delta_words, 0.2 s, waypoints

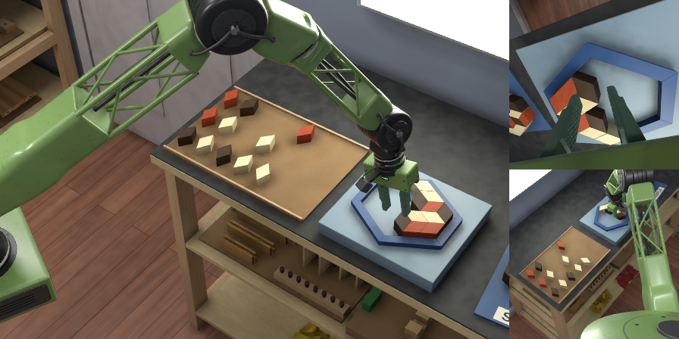R 265 1397 1261, 17 98 -13, -78 21 59, 40. Base. Camera 1485, -3 70 71, 100 4 0

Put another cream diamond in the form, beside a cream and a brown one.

R left 34 up 1 away 34 tipaway 1 ccw 2 tipleft 2 open 4 B500500500
